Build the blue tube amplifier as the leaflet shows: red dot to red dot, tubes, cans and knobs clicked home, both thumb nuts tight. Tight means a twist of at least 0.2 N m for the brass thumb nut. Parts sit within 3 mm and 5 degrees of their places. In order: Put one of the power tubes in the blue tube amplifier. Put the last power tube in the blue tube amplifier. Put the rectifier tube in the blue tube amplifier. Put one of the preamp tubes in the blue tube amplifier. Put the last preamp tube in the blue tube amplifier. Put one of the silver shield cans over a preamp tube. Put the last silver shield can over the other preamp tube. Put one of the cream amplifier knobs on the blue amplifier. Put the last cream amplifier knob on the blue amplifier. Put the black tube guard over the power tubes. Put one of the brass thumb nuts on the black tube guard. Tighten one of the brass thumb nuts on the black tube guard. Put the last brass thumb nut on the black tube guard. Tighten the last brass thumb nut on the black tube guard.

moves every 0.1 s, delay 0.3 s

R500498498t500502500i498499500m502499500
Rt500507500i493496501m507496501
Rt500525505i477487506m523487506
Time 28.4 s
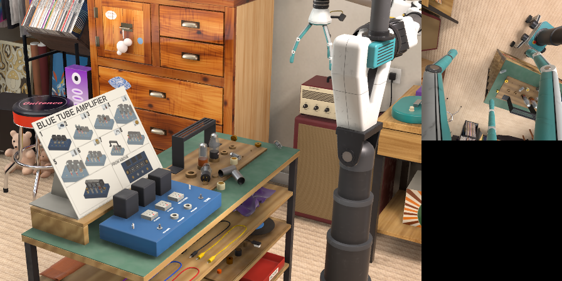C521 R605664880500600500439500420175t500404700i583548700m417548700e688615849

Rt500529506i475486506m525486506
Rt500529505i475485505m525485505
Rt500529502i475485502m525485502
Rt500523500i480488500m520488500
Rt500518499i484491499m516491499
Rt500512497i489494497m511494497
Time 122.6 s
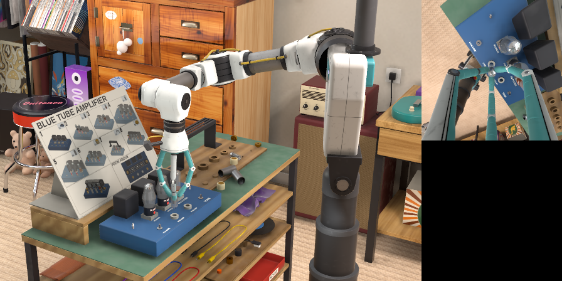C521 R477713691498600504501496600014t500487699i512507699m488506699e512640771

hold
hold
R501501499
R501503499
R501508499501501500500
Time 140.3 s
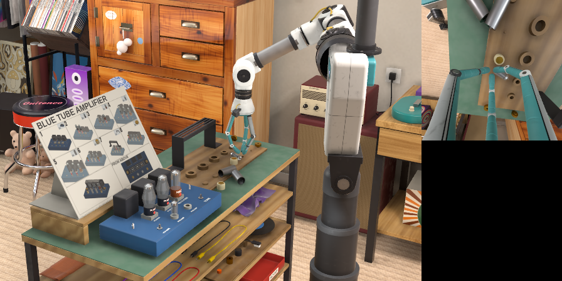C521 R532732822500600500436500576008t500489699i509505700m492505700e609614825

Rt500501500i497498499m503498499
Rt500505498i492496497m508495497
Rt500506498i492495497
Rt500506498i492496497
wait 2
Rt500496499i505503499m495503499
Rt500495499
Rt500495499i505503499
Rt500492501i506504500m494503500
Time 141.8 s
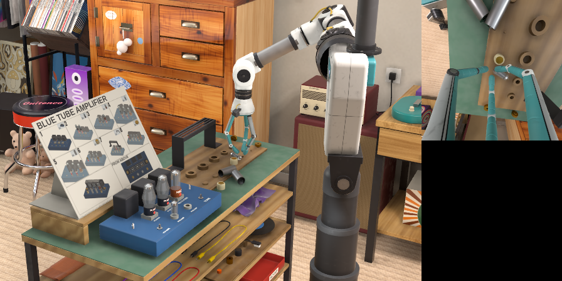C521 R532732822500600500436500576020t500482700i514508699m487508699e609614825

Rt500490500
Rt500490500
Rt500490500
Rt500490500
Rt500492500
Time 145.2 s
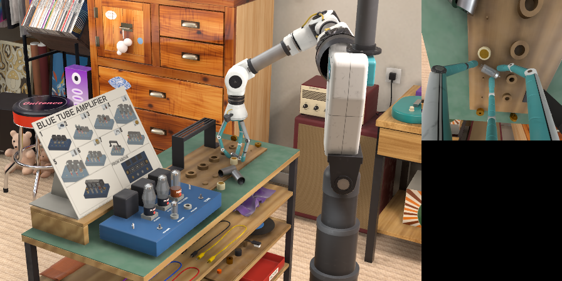C521 R526740831500600500442500582044t500455700i518510699m483510699e602619825

Ri499499500
Ri498500500
hold
Ri499500500
Ri499499500
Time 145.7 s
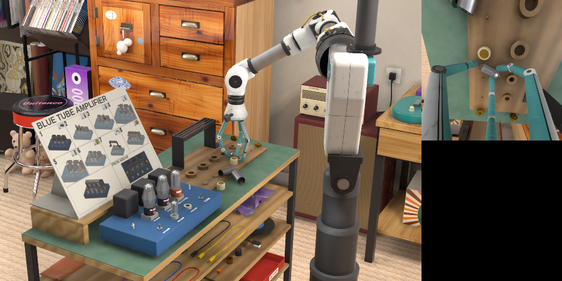C521 R526740831500600500442500582042t500455700i517509699m484509699e602619825

Rm501500500
hold
R500497499499500499500i499500500
R500495499497500498500
R500492500491500494500
R500490501485500489500
R499489501478500484500
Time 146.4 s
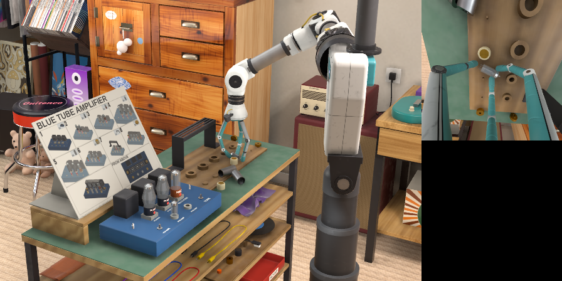C521 R526740831500600500442500582041t500455700i516509700m484509700e602619825

R498488500475500482500
R499487496480500487500
R503487492490500494500
R509488488505500504500
R513490485518500512500
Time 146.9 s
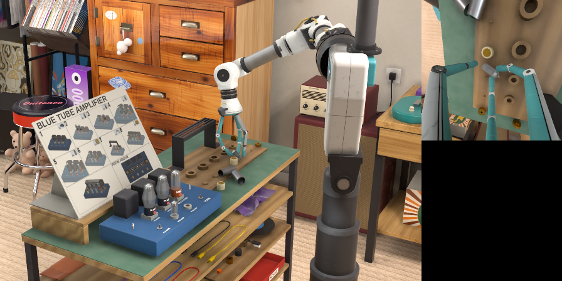C521 R527736830518595476445530578041t500455700i516509700m484509700e590627825

R514492482525500517500
R513493481527500519500
R511495480526499519500
R510497481525499519500e535479495
R510499481524499518500e528486495
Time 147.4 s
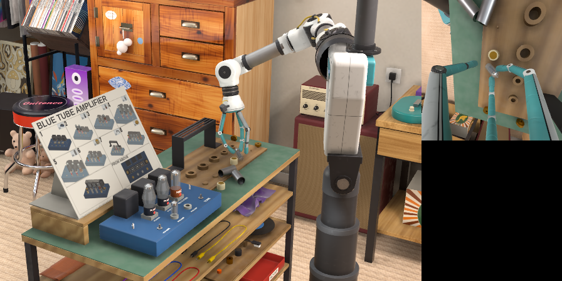C521 R529733827512598485443519580041t500455700i516509700m484509700e600620825

R510500483523500517500
R509501485520500516500m501499500
R507502487517500514500
R504501491512500510500
R502500495507500505500
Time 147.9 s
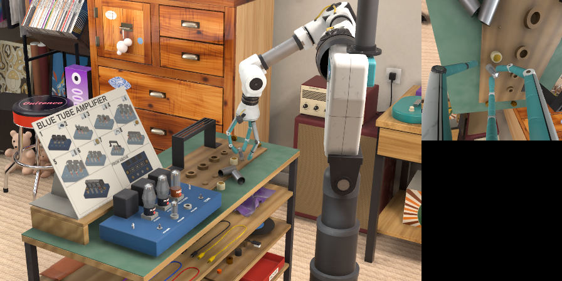C521 R532733823487597520443476579041t500455700i516509700m484509700e614612824

hold
hold
hold
hold
R502499498i498499500
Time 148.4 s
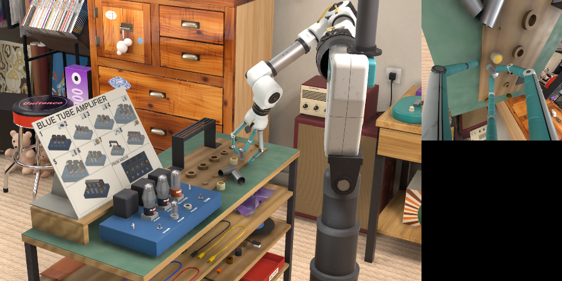C521 R533733821475590535448457573041t500455700i516509700m484509700e615611823

R503499497
Ri497499500
Ri497499499
hold
R501499499i498499498
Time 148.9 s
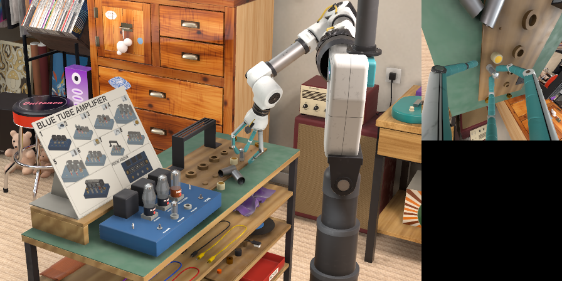C521 R533733821475590535448457573041t500455700i515509700m484509700e615611823

Ri499500499
hold
Rt500510500i506504499m493504500
Ri505503499
Rt500510500i506504499m493504500
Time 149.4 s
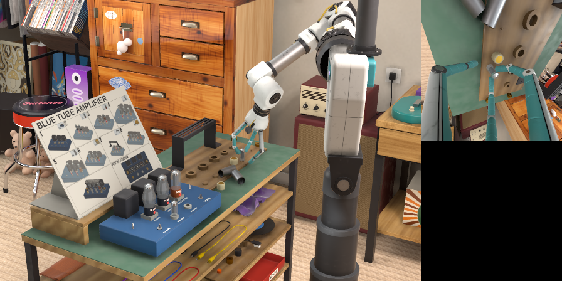C521 R534733821475590535448457573041t500455700i515508699m484508700e615611823

Rt500509500i505503501
Rt500508500m499501500
hold
Ri500500501m501500500
hold
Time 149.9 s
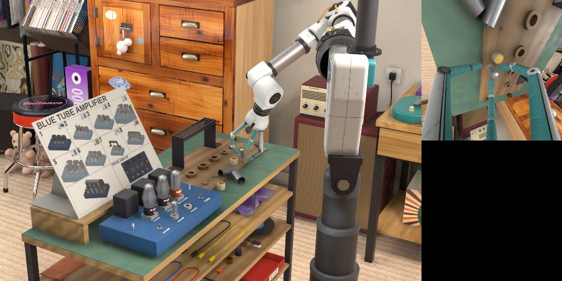C521 R534733821475590535448457573043t500467700i521512698m476513700e615611823

hold
hold
hold
hold
hold
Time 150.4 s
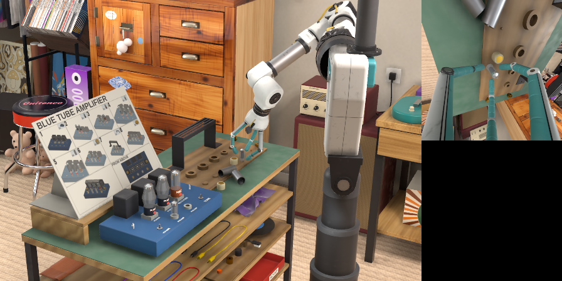C521 R534733821475590535448457573041t500473700i523513700m477513700e615611823

hold
R500498500497500498500t500501500
R499497502493500495500
R497496505487500491500
R495495506482500488500
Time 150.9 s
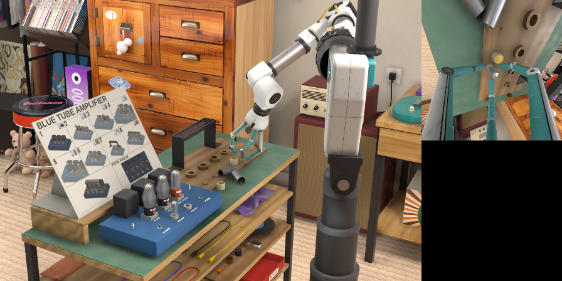C521 R534733820475590535447457574040t500473700i523513700m477513700e615611823

R494495507479500486500
R493494507478500486500
R494495506481500488500
R495495504485500491500
hold
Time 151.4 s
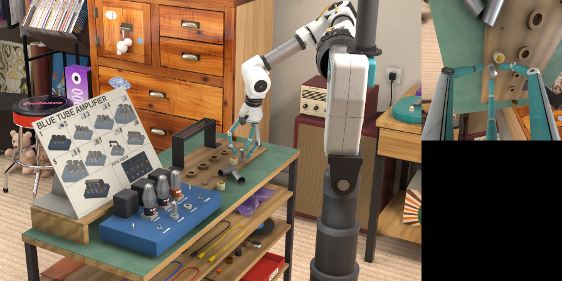C521 R533733822489598517443480580040t500474700i523513700m477513700e614611824

R499497500495500497500
R500498498
hold
hold
hold
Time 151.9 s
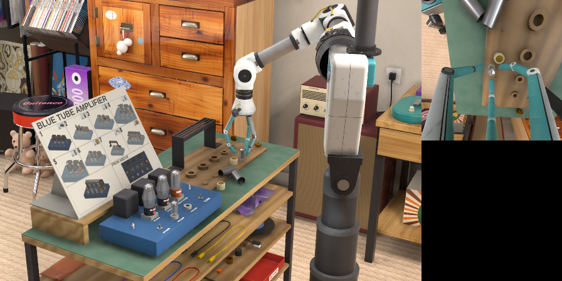C521 R532732823500600500442500582040t500474700i523513700m477513700e610614824

Rt500503500i498498500m504498500
Rt500505500i496497500m506497500
Rt500505500i496497500
Rt500505500i495498500m506497500
Rt500505500i495498500m505497500
Rt500505500i496498500m505497500
